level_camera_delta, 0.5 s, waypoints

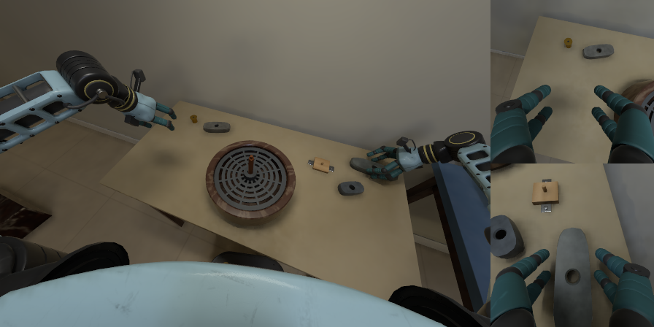R 494 530 348, -54 80 25, 43 1 90, 65, tips 18 -40 131, 19 41 131, -19 42 131, -19 -41 131. L -271 357 403, 8 88 48, 99 0 -16, 61, tips 19 39 131, 19 -38 131, -19 -39 131, -19 39 131. Base. Head 7 56. Camera 563, 0 83 56, 100 0 0

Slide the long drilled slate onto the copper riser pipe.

R501503500500500500471t500515500i500484500m500494500r500507500 L500500500500500500501t500500500i500499500m500500500r500500500 B500500500 E500500
